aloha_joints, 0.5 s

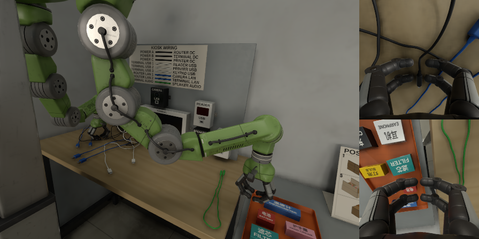R joints 57 6 30 71 133 133 -5, 338 -574 922, 5 0 -100, 17 99 0, 3, tips 19 -9 131, 18 10 130, -18 9 131, -18 -9 130. L joints 27 13 5 80 138 119 98, 469 406 848, 1 5 -100, -97 26 0, 20, tips 18 18 130, 18 -18 130, -18 -19 131, -18 19 130. Torso joints 816. Base. Camera -247 -581 1336, 85 46 -28, 49 -87 6
[0.474, 0.226, 0.090, 1.402, 2.403, 2.072, 1.702, 0.16, 0.018, 0.018, 0.130, 0.018, -0.018, 0.130, -0.018, -0.019, 0.131, -0.018, 0.019, 0.130, 0.991, 0.106, 0.520, 1.240, 2.323, 2.323, -0.094, 0.02, 0.019, -0.009, 0.131, 0.018, 0.010, 0.130, -0.018, 0.009, 0.131, -0.018, -0.009, 0.130, 0.816, 0.000, 0.000, 0.000]

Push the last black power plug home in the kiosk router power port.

[0.474, 0.224, 0.087, 1.401, 2.405, 2.064, 1.705, 0.06, 0.018, 0.013, 0.130, 0.018, -0.011, 0.130, -0.018, -0.008, 0.130, -0.018, 0.009, 0.130, 0.990, 0.106, 0.521, 1.241, 2.322, 2.324, -0.094, 0.02, 0.019, -0.010, 0.130, 0.018, 0.010, 0.130, -0.018, 0.009, 0.130, -0.018, -0.010, 0.130, 0.816, 0.000, 0.000, 0.000]
